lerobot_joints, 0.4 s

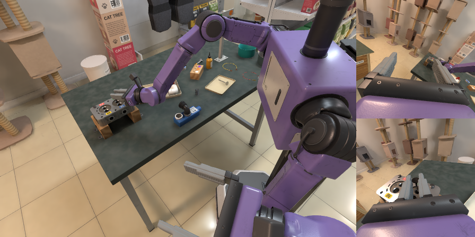R joints 116 -12 14 75 -122 -61 -19, 755 -129 156, 96 -24 -16, -24 -97 4, 19. L joints 23 14 -122 138 29 127 -56, 398 414 365, 93 -35 -7, -34 -93 17, 94. Torso joints 761. Camera 364 556 695, 12 -70 -71, -99 -9 -8
{"right_j1.pos": 115.8, "right_j2.pos": -11.9, "right_j3.pos": 14.3, "right_j4.pos": 75.1, "right_j5.pos": -121.6, "right_j6.pos": -60.8, "right_j7.pos": -18.6, "right_grip.pos": 20, "left_j1.pos": 22.8, "left_j2.pos": 13.9, "left_j3.pos": -121.8, "left_j4.pos": 138.2, "left_j5.pos": 29.1, "left_j6.pos": 127.3, "left_j7.pos": -56.2, "left_grip.pos": 100, "t1.pos": 760.7}

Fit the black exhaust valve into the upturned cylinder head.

{"right_j1.pos": 114.3, "right_j2.pos": -12.3, "right_j3.pos": 13.9, "right_j4.pos": 74.1, "right_j5.pos": -121.8, "right_j6.pos": -61.2, "right_j7.pos": -17.8, "right_grip.pos": 0, "left_j1.pos": 22.8, "left_j2.pos": 13.9, "left_j3.pos": -121.8, "left_j4.pos": 138.3, "left_j5.pos": 29.1, "left_j6.pos": 127.3, "left_j7.pos": -56.2, "left_grip.pos": 100, "t1.pos": 760.7}
